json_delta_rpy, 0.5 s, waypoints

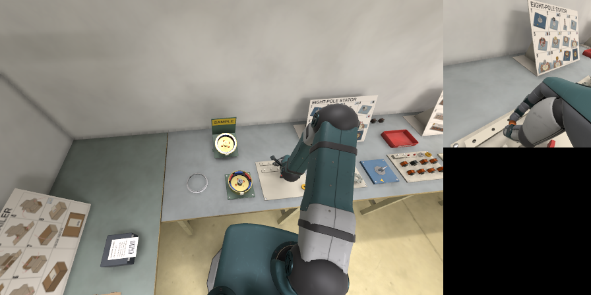R 573 17 892, 26 42 -87, 80 -60 -5, 1, tips 15 36 124, 16 58 126, 6 44 68. Base. Head 14 55. Camera 10 191 1758, 56 14 -82, 24 -97 0

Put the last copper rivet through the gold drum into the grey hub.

{"arm": {"position": {"x": -142.5, "y": 134.8, "z": 10.0}, "rotation": {"roll": -0.7, "pitch": 0.5, "yaw": 20.0}, "grip": 0.00, "thumb": {"thumb_x": 0.6, "thumb_y": 4.4, "thumb_z": -1.3}, "index": {"index_x": 1.2, "index_y": -4.8, "index_z": -1.8}, "middle": {"middle_x": -0.1, "middle_y": -0.1, "middle_z": 0.5}}}
